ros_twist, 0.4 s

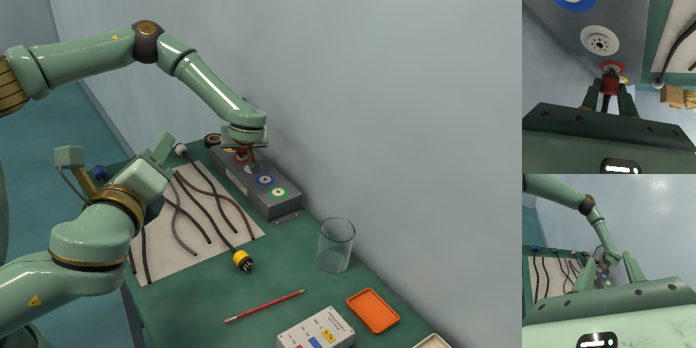R 482 180 1190, -28 96 0, 68 20 70, 48. L 418 612 941, -36 62 -70, -87 -50 0, 30. Camera 822 -233 1525, -31 75 -58, 92 40 3

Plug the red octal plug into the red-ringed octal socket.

right_twist: {linear: {x: 0.000, y: 0.000, z: 0.000}, angular: {x: 0.00, y: 0.00, z: 0.00}}
right_gripper: {position: 0.048}
left_twist: {linear: {x: 0.000, y: 0.001, z: -0.015}, angular: {x: -0.02, y: -0.01, z: 0.00}}
left_gripper: {position: 0.000}
